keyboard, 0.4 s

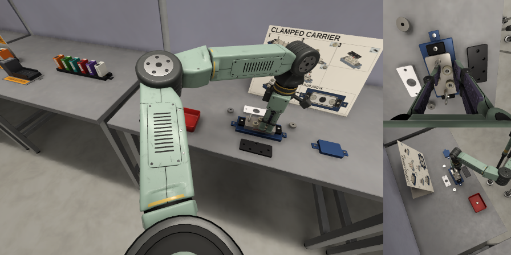R 279 443 429, 0 100 0, -50 0 -87, 29. Camera 498, 0 73 68, 100 0 0

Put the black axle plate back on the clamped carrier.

> r13 z37
